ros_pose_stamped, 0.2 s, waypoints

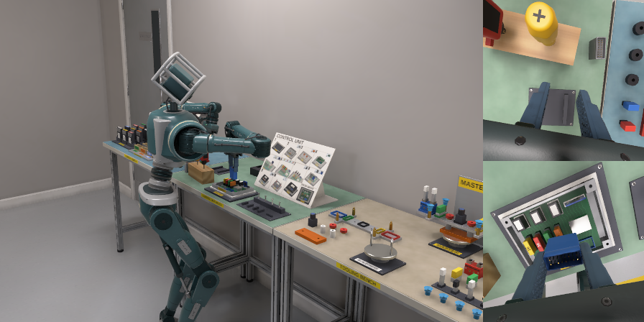R 309 -36 130, 1 1 -100, 16 -99 -1, 43. L 267 324 168, -25 -3 -97, -16 99 1, 36. Base. Camera -421 -2356 880, 30 91 -28, 95 -32 0
right_pose: {position: {x: 0.3089, y: -0.0365, z: 0.1301}, orientation: {x: -0.997, y: -0.080, z: -0.004, w: 0.005}}
right_gripper: {position: 0.0429}
left_pose: {position: {x: 0.2667, y: 0.3240, z: 0.1682}, orientation: {x: 0.080, y: -0.989, z: 0.007, w: 0.127}}
left_gripper: {position: 0.0358}
base: {forward: 0.0000, left: 0.0000, turn_left: 0.000}

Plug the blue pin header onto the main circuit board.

right_pose: {position: {x: 0.2824, y: -0.0655, z: 0.1131}, orientation: {x: -0.989, y: -0.145, z: -0.002, w: 0.001}}
right_gripper: {position: 0.0348}
left_pose: {position: {x: 0.2670, y: 0.3238, z: 0.1684}, orientation: {x: 0.079, y: -0.989, z: 0.006, w: 0.127}}
base: {forward: -0.0001, left: 0.0001, turn_left: 0.000}
